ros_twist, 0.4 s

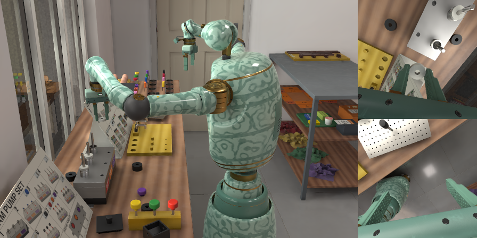R 404 -429 253, 0 0 -100, 0 -100 0, 110. L 539 320 208, -1 -1 -100, 82 58 -1, 30. Base. Camera -251 1640 807, 30 -88 -37, -95 -33 0

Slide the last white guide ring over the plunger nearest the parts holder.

right_twist: {linear: {x: 0.000, y: 0.000, z: 0.000}, angular: {x: 0.00, y: 0.00, z: 0.00}}
right_gripper: {position: 0.110}
left_twist: {linear: {x: 0.034, y: 0.140, z: 0.043}, angular: {x: 0.01, y: -0.01, z: 0.45}}
left_gripper: {position: 0.000}
cmd_vel: {linear: {x: 0.000, y: 0.000}, angular: {z: 0.000}}
